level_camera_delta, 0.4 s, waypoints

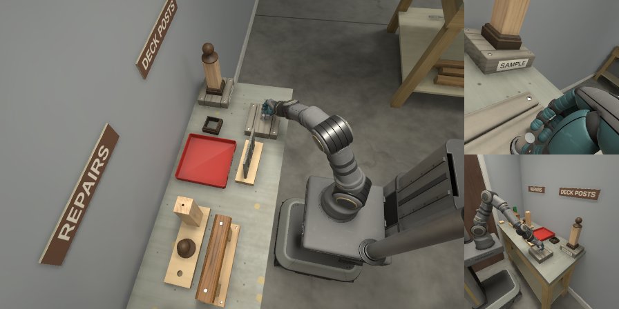R 70 1024 713, -34 94 0, -16 -5 99, 15, tips 13 24 104, 18 54 105, 3 49 104. Base. Camera 1879, -7 89 45, 100 8 0

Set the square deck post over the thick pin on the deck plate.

R500450500497486506542t500478500i500522500m500526502 B500500500
